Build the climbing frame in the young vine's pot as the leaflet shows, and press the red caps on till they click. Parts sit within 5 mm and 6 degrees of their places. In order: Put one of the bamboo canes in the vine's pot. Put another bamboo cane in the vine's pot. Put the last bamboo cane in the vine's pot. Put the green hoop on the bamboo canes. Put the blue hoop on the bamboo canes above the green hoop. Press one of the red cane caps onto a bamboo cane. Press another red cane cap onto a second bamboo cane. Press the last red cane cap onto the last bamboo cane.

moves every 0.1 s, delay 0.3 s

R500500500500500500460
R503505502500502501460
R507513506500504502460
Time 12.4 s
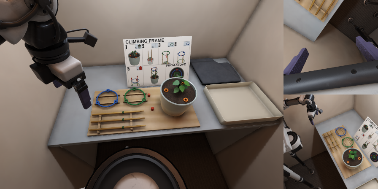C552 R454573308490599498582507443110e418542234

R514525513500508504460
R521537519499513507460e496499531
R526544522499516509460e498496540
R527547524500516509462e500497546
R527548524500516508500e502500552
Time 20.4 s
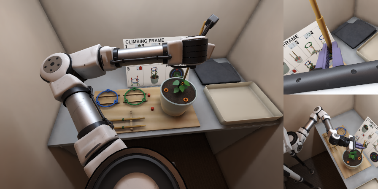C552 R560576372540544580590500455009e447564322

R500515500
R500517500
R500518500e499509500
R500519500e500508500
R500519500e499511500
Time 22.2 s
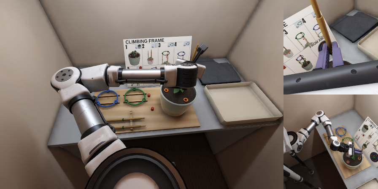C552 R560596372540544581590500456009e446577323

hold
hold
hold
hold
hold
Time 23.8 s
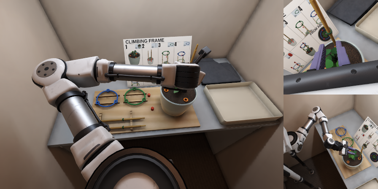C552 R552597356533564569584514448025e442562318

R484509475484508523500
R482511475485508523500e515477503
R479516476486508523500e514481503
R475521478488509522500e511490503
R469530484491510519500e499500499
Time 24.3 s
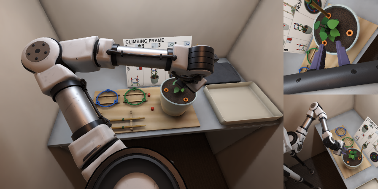C552 R543602342508589545565530430025e448549318

R464538491493510516500e490508496
R459542496494509514500e483511492
R456543499494509513500e481511489
R453542498493510514500e483509488
R452541497491510516500e489508492
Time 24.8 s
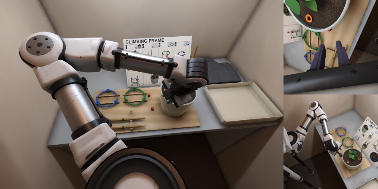C552 R525619335483593532540536416025e446549317

R452539496490509517500e492506495
R453536496491507515500e494506495
R457532496493506512500e493506494
R463528496495505509500e493507494
R474521497497503506500
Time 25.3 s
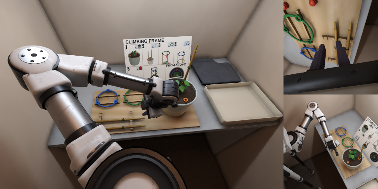C552 R500641333462590522516529406025e439554312

R485513498
R493506499500500501500
hold
R500500500
hold
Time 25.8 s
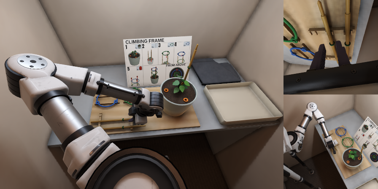C552 R487651332455587519508526404025e436556310

hold
R498503501
R496507502
R493512503
R492515503
R491516503
R492515503
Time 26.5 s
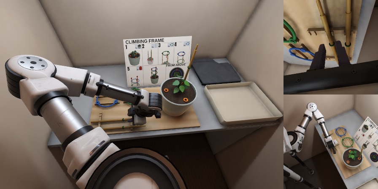C552 R486653333454587520508526404025e435558309

R495510502
R497506501
hold
R500501500499500500500
R500500500499500500475
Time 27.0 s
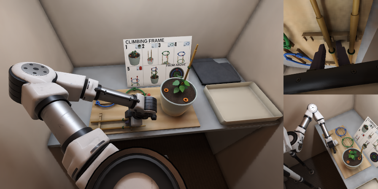C552 R482660334454587520508526404025e433562309

hold
hold
hold
hold
hold
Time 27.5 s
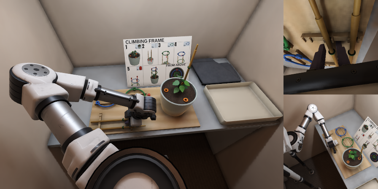C552 R482661334454587519508525404025e433562309

hold
hold
R501494500500500499500
R502487500500500498500
R503478500500500496500e494481487
R505470500500500493500e492475480
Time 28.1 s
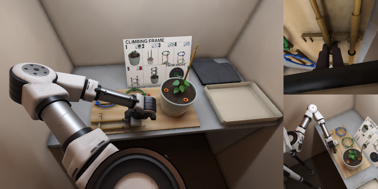C552 R482660334455587519508525404009e433561308

R509462499499499489500
R514458499499499485500e477489461
R518454499500500480500e472506453
R521451500501500477500
R526450501502501474500
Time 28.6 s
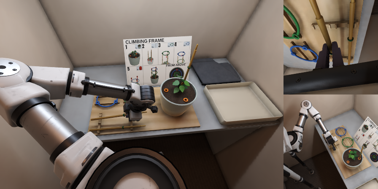C552 R486642334470594518513523403009e426551295

R532451501502502472500
R538453502502502471500
R544455502502502471500e492528491
R548456503502502472500e497525503
R550456503502502473500e499526511
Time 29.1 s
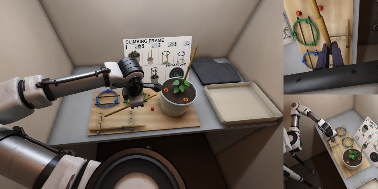C552 R500618334511597521520518404009e416556277

R550457503502501473500e503526517
R549458503501501474500e505525521
R547459503501501475500e507521522
R545460503501501475500e507519523
R543461503501502477500e510517524
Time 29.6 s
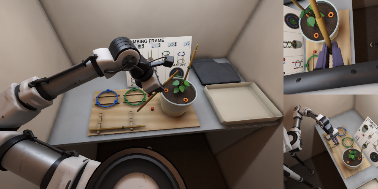C552 R525595335556580523524510404009e415570279

R540464502501501479500e511514524
R530472502501501484500e508511518
R519482501501501489500
R510491501500500494500
hold
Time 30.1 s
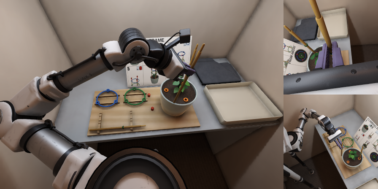C552 R549572336585549522524501403009e421578293

R500500500
hold
R501500501
R505500505
R509502511
R513506517
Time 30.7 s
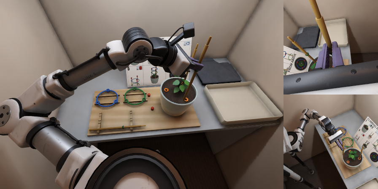C552 R551570336587544522524500403009e422579294

R515511519
R512516514e506502510
R506519507e501504502
R502518502
R500516500
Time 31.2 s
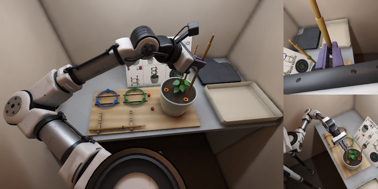C552 R556572343587544521524500403009e426578301

R500515500
R500515500
R500516500
R499518500e497509495
R499519500e499509496
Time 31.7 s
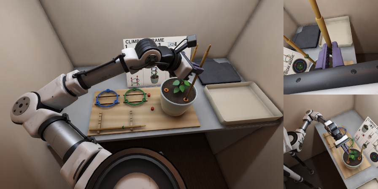C552 R558582345587544522524500403009e426583301

R500518500e498510496
R500517500e499508497
R500514500e500506498
R500509500e499505498
R500505500e500502499
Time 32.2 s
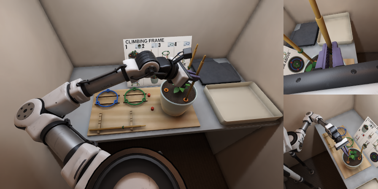C552 R558592345587544522524500403009e425589299

Re499502499
hold
hold
R500501500500500500500
R500501500500500500516
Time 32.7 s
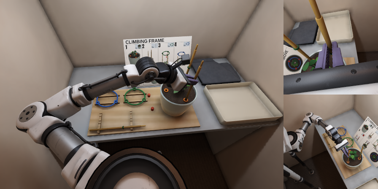C552 R558596345587544522524500403009e425591299

hold
hold
hold
hold
hold
hold
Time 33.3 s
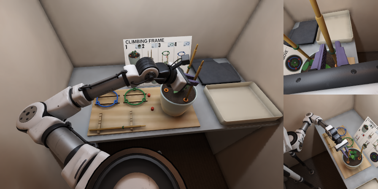C552 R558596345587544522524500403025e425591298

hold
hold
R496499499
R490498498
R481499495500500503500
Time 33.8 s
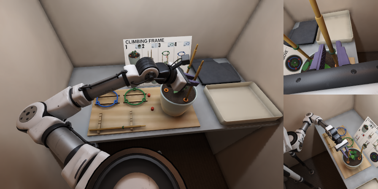C552 R558596345587544522524500403025e425591298

R473504491499501507500e487491479
R467513489498501514500
R465522488497501521500
R466527487496501526500
R466529487496501528500e498453497
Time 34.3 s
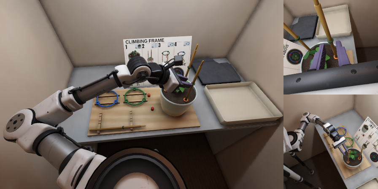C552 R547598341582554521524501403025e420587290

R467530487496501529500e503450502
R468529488496501529500e507454507
R468528488496501529500e512456511
R468527488496501529500e517458515
R468527488496501529500e520460518
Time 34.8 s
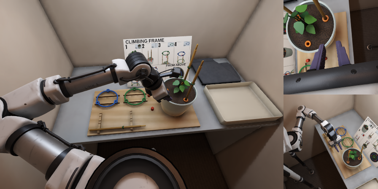C552 R529613335546588515520506402025e419565288

R467527488496501528500e521476522
R465528488496501529500e520491527
R464529488497501529500e519504530
R464531489497501527500e517510529
R464534489496501525500e519509528
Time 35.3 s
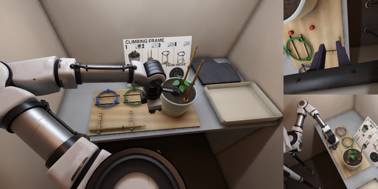C552 R510629328495600508514509401025e429550298

R465535491497501521500
R470533493498500516500
R479526496499500510500
R488517498499500505500
R495508499
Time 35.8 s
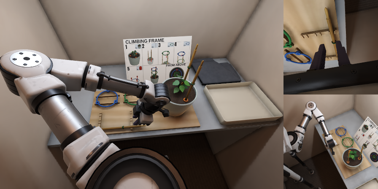C552 R492646323455589504509509401025e437555311

hold
R500501500
hold
hold
R498503500
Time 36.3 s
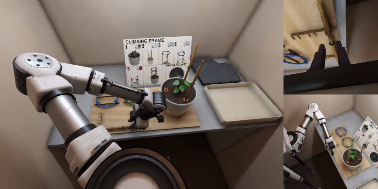C552 R488651323451587503509508401025e438557312

R496507500
R493512500
R491516500
R490516500
R491514501
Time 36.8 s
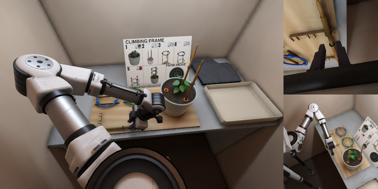C552 R487653323451587503509508401025e437558312

R494510501
R497506500
R499503499
hold
hold
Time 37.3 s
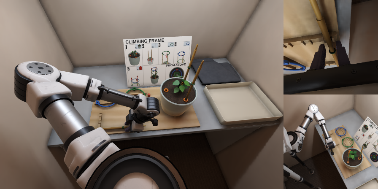C552 R483661323451587503509508401025e435563311

R500500500500500500475
hold
hold
hold
hold
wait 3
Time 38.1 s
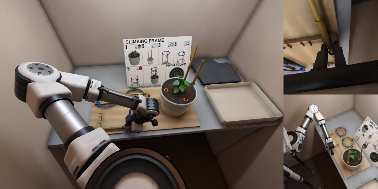C552 R483661323451587503509508401010e435563311

R500494501e502492500
R501487501501500499500
R505477503502499495500
R509468507502498491500
R517460512503498485500
R523455516505497479500
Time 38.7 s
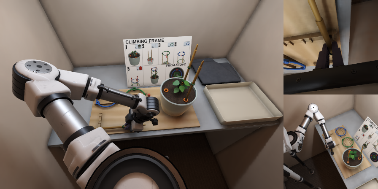C552 R483657323452588503509509401009e434558308

R527452519506496475500
R529451521506495473500
R531451522507495473500e481509467
R531450523507496473500e485515475
R531449523507496472500e487521481
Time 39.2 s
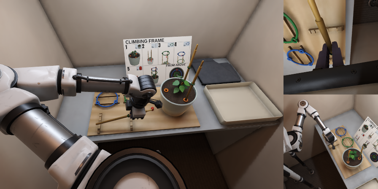C552 R494634331485598509518512402009e422552289

R531449523507495472500e488525487
R531449523507495472500e492527494
R531449523507496472500e495529500
R531449523507496472500e497528504
R530450523507496472500e500527508
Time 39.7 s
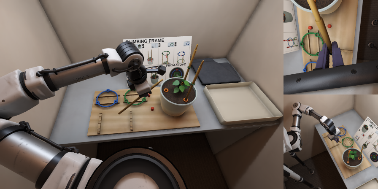C552 R509609342528594521531512406009e417559280

R528451522507496473500e502525510
R526454520507496475500e503522511
R520465515505497480500
R513477510503498487500
R507489505502499493500
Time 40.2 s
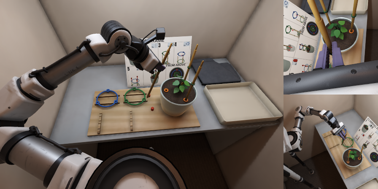C552 R526579354569563536543504410009e417574284

hold
hold
hold
hold
R505503503
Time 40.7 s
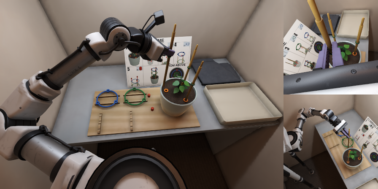C552 R531571358578548540546500411009e417578286

R511506506
R513513507e504497509
R511518506
R506519503
R502518501
R500517500
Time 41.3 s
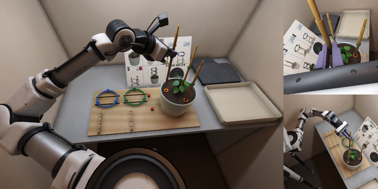C552 R535574360578549540546500411009e419578290

R500516500
R500517500e498507496
R499518500
R499520500
R500520500
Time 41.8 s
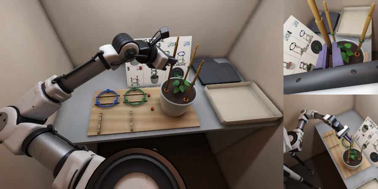C552 R537584360578548540546500411009e419583289

R500518500
R500515500
R500510500e500503498
R500506500e499499498
hold
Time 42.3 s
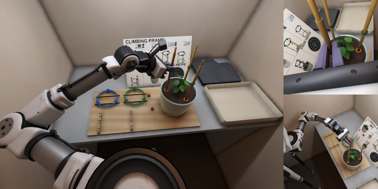C552 R536593360578548540546500411009e419588287

R500501500
hold
hold
R500501500500500500516
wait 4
R500500500
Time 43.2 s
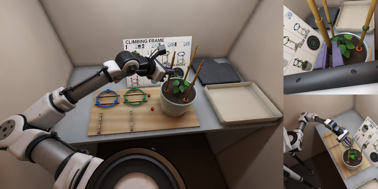C552 R536596361578548540546500411009e419589287

hold
hold
hold
hold
hold
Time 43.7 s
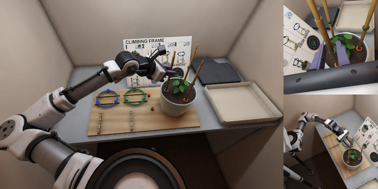C552 R536596360578548540546500411025e418589287

R496499498
R491498495
R484500491500500503500
R477504489500500506495
R472514488501501513500
R470525489502502519500e492480482
R470533490502502524500e493470486
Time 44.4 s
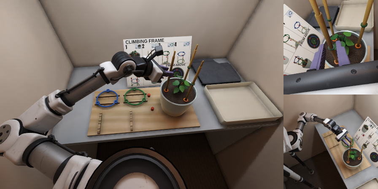C552 R533596358577550540546501411025e417589283

R471537491503502527500e496467493
R472538492503503528500e499468499
R472538493502503528500e502469504
R472538494503502527500e504471507
R472540495503502527500
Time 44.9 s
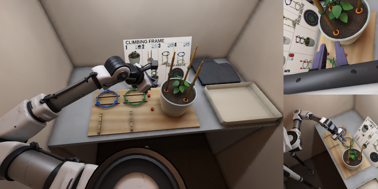C552 R516612352552575541538523410020e413576274

R473541498503502526500
R474544501502502524500
R479543504502502520500
R484539507501501515500e508506524
R490529507501500508500
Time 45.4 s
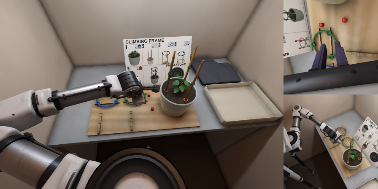C552 R501634350513589545517542411020e416566281

R496518506500500504500
R499509503
hold
hold
hold
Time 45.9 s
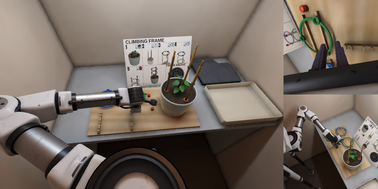C552 R495650354497589546507546412020e419570289

R500503502
R500507504
R499512507
R499516509
R499517508
R499514508
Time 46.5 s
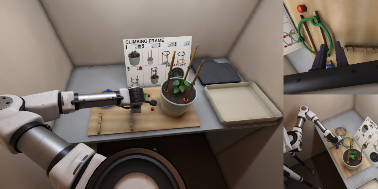C552 R495652355497589546507546411020e420572290

R500510505
R500506503501500500500
hold
hold
R500500500
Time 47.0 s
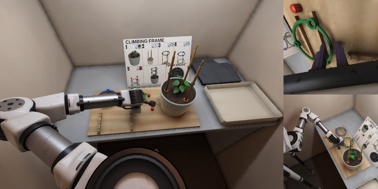C552 R494660359497589546507546412020e420577292

R500500500500500500480
hold
hold
hold
hold
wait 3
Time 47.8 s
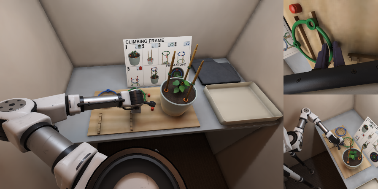C552 R494660359497588546507547412009e420577292

R499494500
R499487500
R497476499e497478494
R494467498500501500500
R491461498
R490458497500502500500
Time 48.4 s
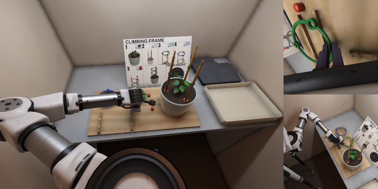C552 R494656359497589546508547412009e420575292

R490453497500503500500
R491449496500504500500
R494444495500506500500e500464470
R499441495500508500500e497479472
R505439495500511500500e495494478
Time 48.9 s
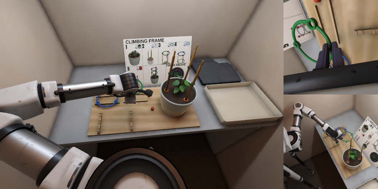C552 R489630357499588547503547412009e418555279

R509438495500513499500e498494484
R514437495500514499500e502488490
R518437495501515500500e505487498
R523438495501516500500e506488506
R527440495500516500500e507491516
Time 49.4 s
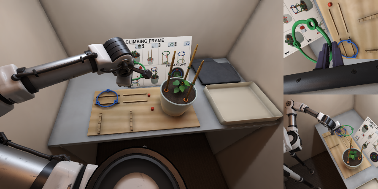C552 R492597354509588546485547413008e417546268

R533445495500516499500e509500531
R539451495501516499500e513497535
R547464496501514500500e519497545
R553477496500511500500e524497550
R555492497500508499500e527503552
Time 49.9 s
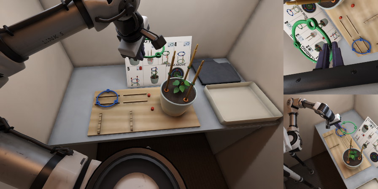C552 R508566350522587543460548422008e422542278

R550502497500506499500e526501542
R538506498e521498528
R524505499501501500500e515501520
R512503499
hold
